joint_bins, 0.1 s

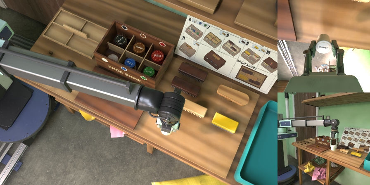R joints -9 94 211 209 0 -93 -92, 919 136 105, 0 1 -100, 98 19 1, 45. Torso joints 588. Base. Camera 988 -167 1236, -18 31 -93, 89 46 -2

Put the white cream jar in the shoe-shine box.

124 130 121 121 127 125 142 81 128 128 128 128
